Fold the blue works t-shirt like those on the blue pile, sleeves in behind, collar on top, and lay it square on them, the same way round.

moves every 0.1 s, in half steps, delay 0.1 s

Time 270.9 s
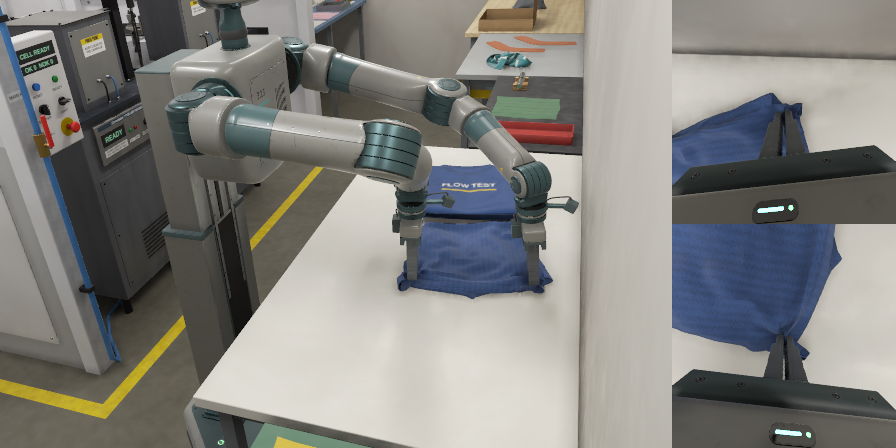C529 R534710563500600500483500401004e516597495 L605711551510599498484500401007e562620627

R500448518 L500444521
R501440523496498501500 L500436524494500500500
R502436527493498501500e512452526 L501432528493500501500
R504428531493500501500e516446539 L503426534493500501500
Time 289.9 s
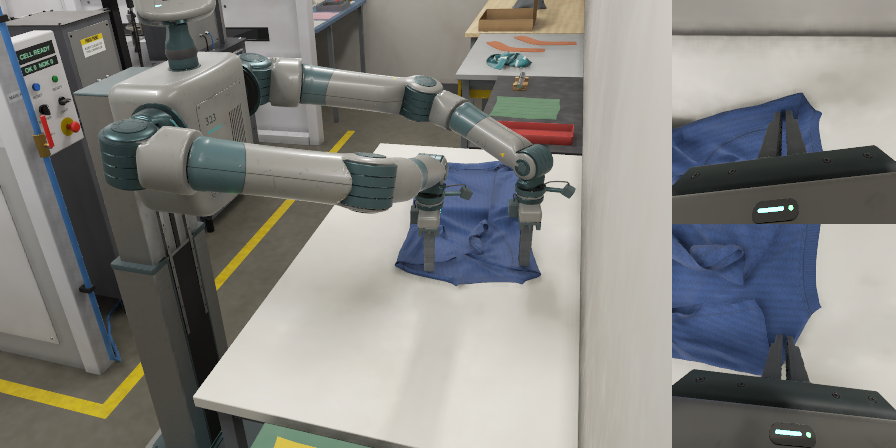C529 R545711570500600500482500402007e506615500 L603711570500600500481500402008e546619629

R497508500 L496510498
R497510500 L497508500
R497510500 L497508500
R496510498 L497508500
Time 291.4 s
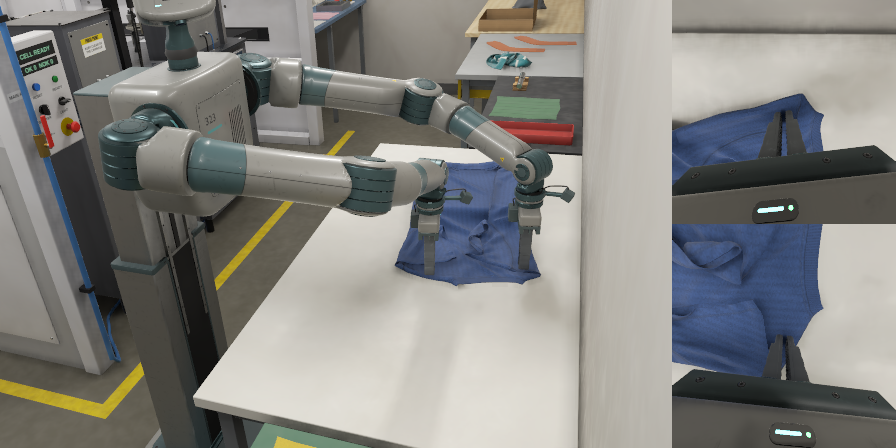C529 R545713570500600500482500402007e505616501 L603713570500600500481500402008e545620628

R496504498
R497504500 L496500501
L497502500
R495504497 L495502497
R491502492 L492502491
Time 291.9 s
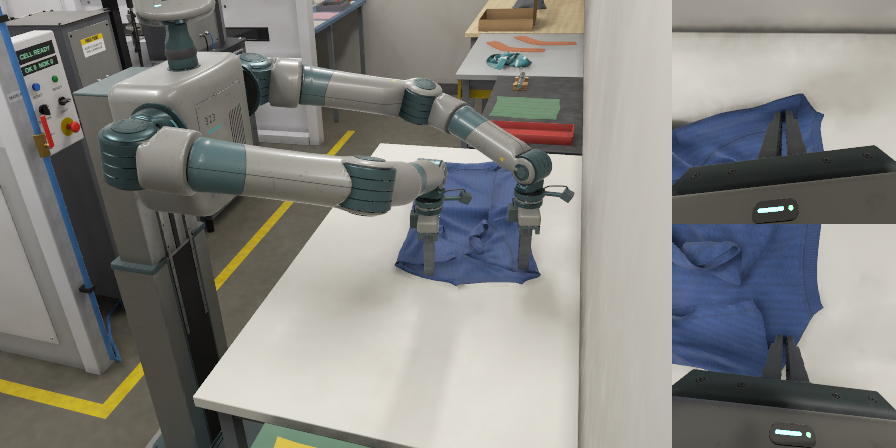C529 R545713570501600499481500402007e505616501 L603713570500600500481500402008e545621628

R488502486 L487502485501502502500
R484504482500502500500 L483502478
R483504478 L480500475500504500500
R482502476501504502500 L481500472
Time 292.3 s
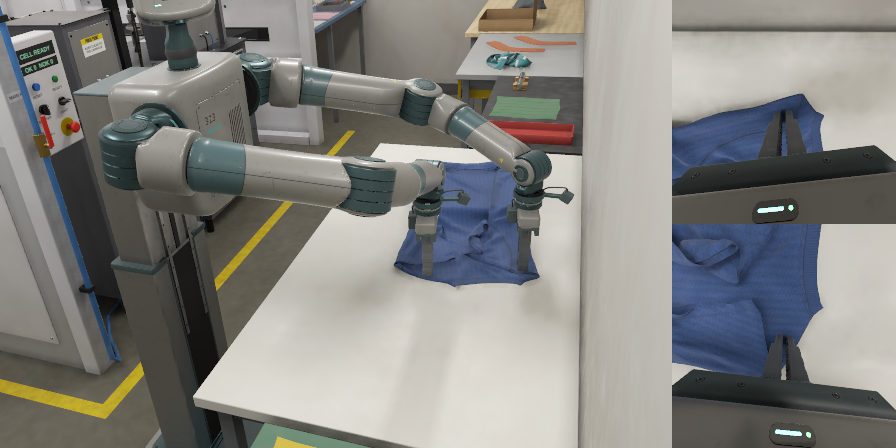C529 R543713568501600500480500402007e505616498 L601713567500600500480500402008e545621626

R480502475 L479502470500504500500
R476502473500504500500 L477502467
R475504469500504500500 L474500464500504500500
R473504466500504500500 L472500458500504500500
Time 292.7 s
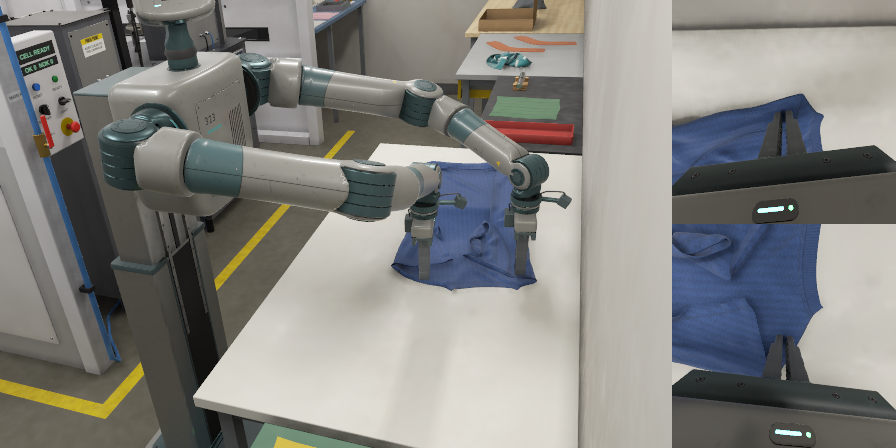C529 R540713564501600500478501402007e505615492 L598713562500600500478501402008e545621624

R471502464498504501500 L470500454498506501500
R467502460498506501500 L467502450
R465502457498506501500 L464502447498506501500
R464502452500506500500 L460502442500506500500
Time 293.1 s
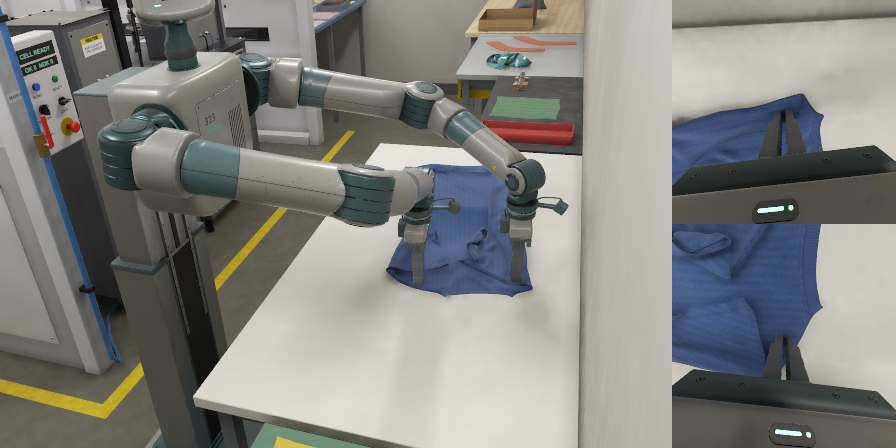C529 R536713559501600500476500403007e503614485 L594713555500600500476500403008e545621620

R461502449500506500500 L459502438500506500500
R458502446500508500500 L455502433500506500500
R457502445498508501500 L454502429500508500500
R454502442498508501500 L451502426500508500500
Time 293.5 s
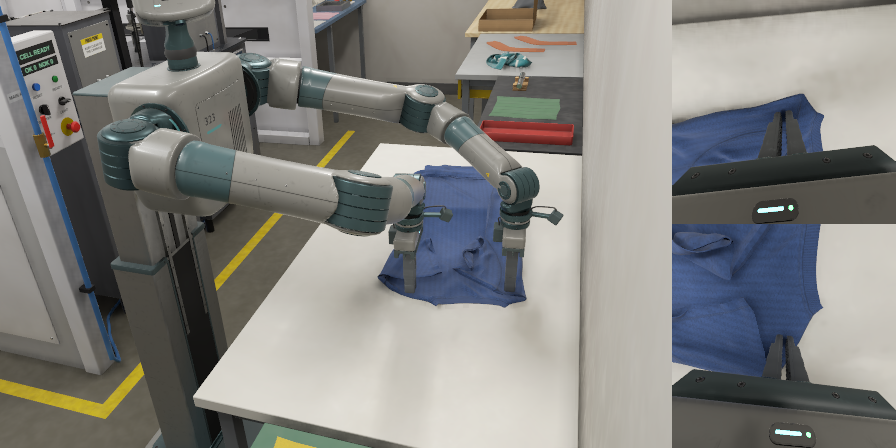C529 R530713551501600500472501404007e501613475 L588713545500600500473500404008e545622613

R452504439498508501500 L448502423500508500500
R450504437500508503500 L447502421498508501500
R449502436500508503500 L446502420498510501500
R449504436498508501500 L446502420498510501500
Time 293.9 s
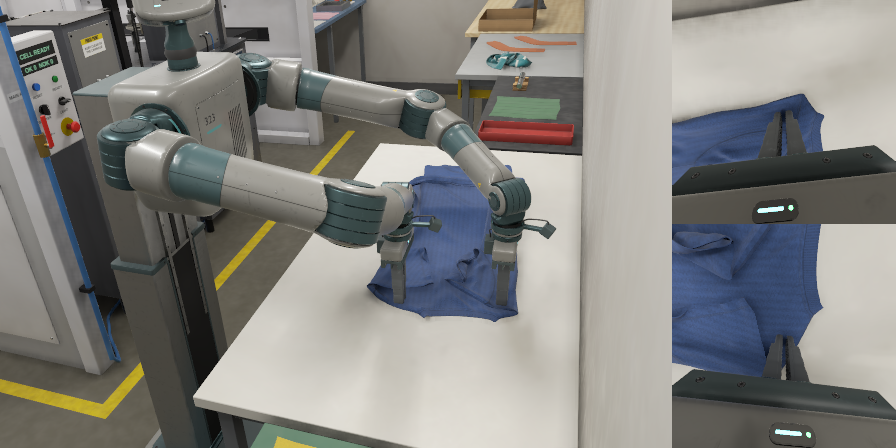C529 R522713541501600500467501405007e497613465 L580713532500600500468500405008e544622604

R449504433500510500500 L445502418500508500500
R449504433498510501500 L445502418500508500500
R451504434498508501500 L446502420500508500500
R450504437498508501500 L447502421500508500500
